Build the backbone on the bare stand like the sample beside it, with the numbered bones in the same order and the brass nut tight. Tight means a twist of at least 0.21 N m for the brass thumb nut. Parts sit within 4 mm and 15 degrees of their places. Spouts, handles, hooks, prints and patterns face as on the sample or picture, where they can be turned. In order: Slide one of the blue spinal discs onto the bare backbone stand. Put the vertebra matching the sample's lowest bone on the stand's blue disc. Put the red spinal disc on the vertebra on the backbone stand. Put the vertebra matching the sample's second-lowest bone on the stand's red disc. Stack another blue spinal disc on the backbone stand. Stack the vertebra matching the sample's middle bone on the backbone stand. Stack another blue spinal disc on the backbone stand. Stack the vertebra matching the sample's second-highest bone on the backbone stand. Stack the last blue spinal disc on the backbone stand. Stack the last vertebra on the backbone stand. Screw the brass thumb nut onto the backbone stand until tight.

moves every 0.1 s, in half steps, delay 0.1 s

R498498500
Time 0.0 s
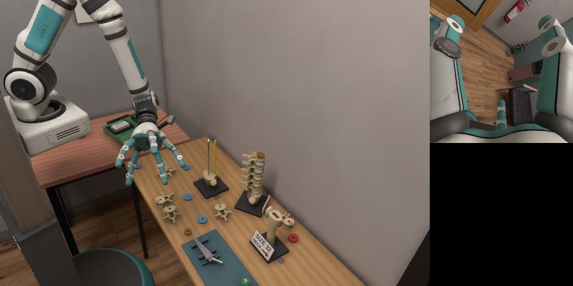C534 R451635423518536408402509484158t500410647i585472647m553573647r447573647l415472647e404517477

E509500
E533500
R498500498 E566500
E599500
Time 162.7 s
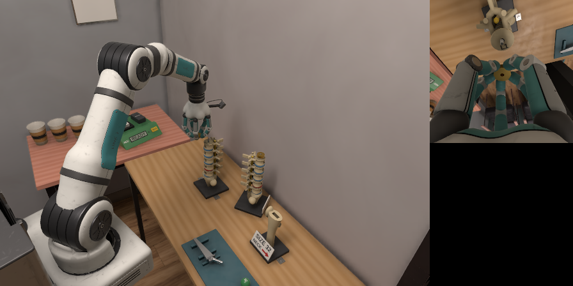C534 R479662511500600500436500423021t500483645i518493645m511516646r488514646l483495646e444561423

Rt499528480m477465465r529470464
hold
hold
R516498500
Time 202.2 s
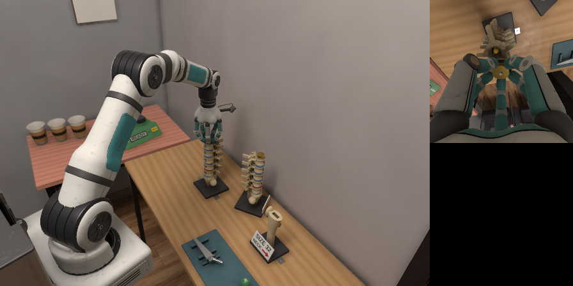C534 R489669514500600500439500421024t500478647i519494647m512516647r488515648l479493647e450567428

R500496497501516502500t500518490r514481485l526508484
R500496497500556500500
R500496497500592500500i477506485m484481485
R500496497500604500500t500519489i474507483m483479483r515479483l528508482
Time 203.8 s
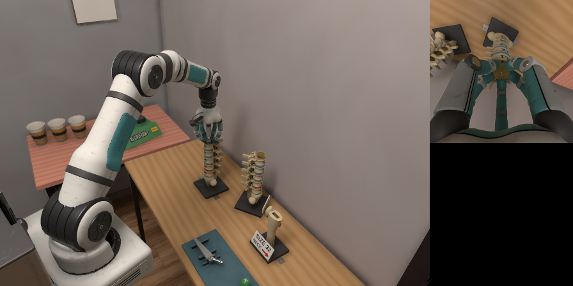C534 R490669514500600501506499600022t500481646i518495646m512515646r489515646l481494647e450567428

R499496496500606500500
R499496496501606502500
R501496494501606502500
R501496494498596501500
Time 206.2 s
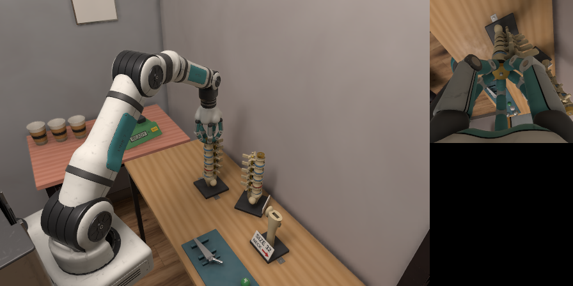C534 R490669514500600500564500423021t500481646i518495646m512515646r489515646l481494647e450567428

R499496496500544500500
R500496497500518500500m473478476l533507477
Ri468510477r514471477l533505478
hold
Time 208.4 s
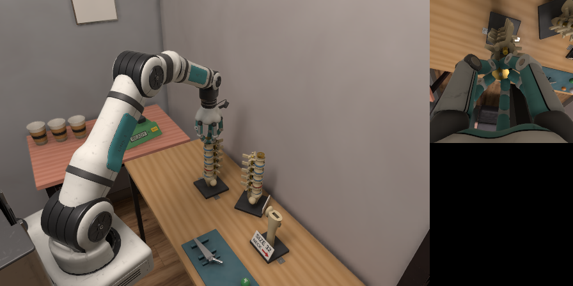C534 R490669514499600500486500401021t500481646i514488645m512513646r497518645l481497647e450567428

Rt501519489i482525483m483482485r500469483l531495481
Rt500507497i492507496m493494496r502489496l511499496
Rt500499500i501500500m500501500r499500500l500501500
Rr499500500l499499500
Rt500499499m499501499
Ri501501499r498499499l500498499
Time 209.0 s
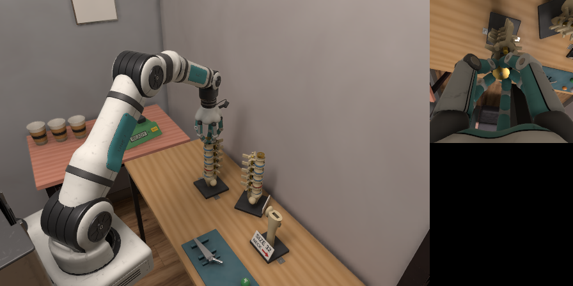C534 R490669514499600500484500401025t500479647i515486646m514514647r497520646l479498647e450567428

R499498496t500497499i503500499m500502499r497501499l498498499
R499498496500502500500t500493500i509501500m503507499r492505500l493495499
Rt500493501i511501501m503509500r487505501l492494500
Ri509504501r489503501l495496500
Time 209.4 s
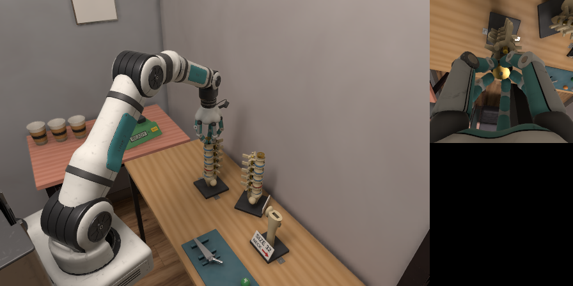C534 R489669514499600500483500401030t500476646i519486645m515516646r494522645l477496646e450567428

R502494496t500499500m501503501r493500501l499498500
R502480496i501503501
R500462497503500497500
R498456494512500493500r500499500
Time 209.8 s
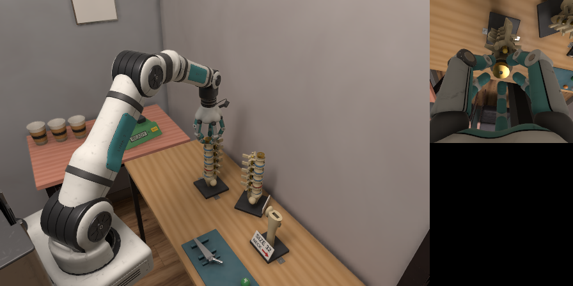C534 R490667514499600500483500401042t500472646i527490646m517523646r483524646l472492646e450567427

R496460488522500490500i500501500
R491466476530500486500
R485470466534500485500
R476472445533500486500
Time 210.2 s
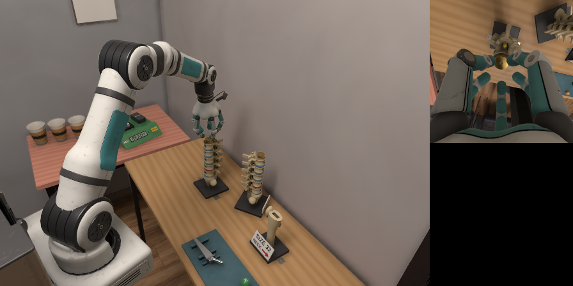C534 R489659512507599514483515403041t500472646i527491647m517523646r483523646l473492646e445557418

R467476424530500486500
R460482409522500490500
R456488404515500493500
R461494413
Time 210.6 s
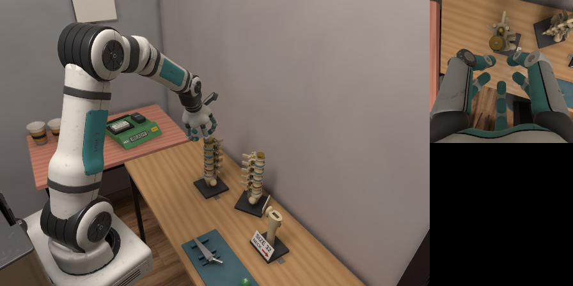C534 R482654498516592535486538408041t500472646i527491647m517523646r483523646l473492646e435543397

R469498433502500499500
R483500463
R496500485
hold
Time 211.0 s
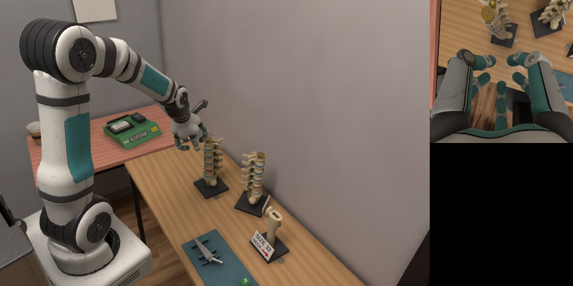C534 R476653484518590539487541410041t500472646i527491647m517523646r483523646l473492646e429539384

hold
R500498497
hold
hold
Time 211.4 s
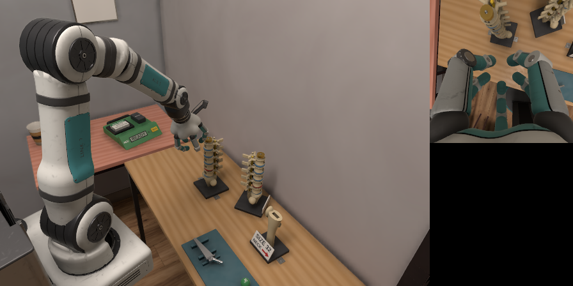C534 R476654484518591538487541410041t500472646i527491647m517523646r483523646l473492646e429539384

hold
hold
hold
hold
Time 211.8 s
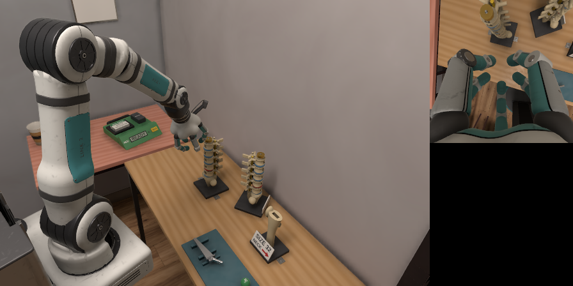C534 R476654484518591538487541410041t500472646i527491647m517523646r483523646l473492646e429539384

hold
hold
hold
hold
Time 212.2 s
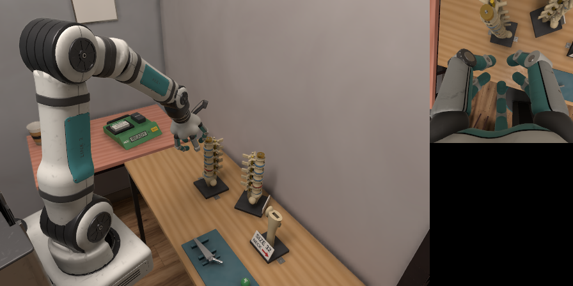C534 R476654484518591538487541410041t500472646i527491647m517523646r483523646l473492646e429539384

done
